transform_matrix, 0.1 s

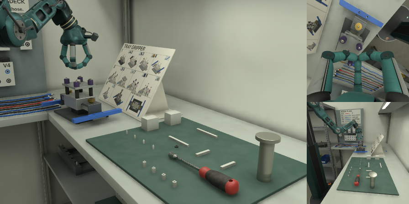R 467 331 194, 0 0 -100, -100 -6 0, 5, tips 0 -10 136, 9 5 136, -10 6 136. Base. Camera 112 -756 361, 52 81 -26, 84 -54 0
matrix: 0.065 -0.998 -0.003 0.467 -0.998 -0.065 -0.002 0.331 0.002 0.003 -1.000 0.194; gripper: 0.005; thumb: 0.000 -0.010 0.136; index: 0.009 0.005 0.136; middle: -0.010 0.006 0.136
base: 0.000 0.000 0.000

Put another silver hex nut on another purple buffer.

matrix: 0.223 -0.975 -0.001 0.465 -0.975 -0.223 0.001 0.327 -0.002 0.001 -1.000 0.192; gripper: 0.000; thumb: 0.000 -0.007 0.134; index: 0.007 0.001 0.134; middle: -0.007 0.002 0.133
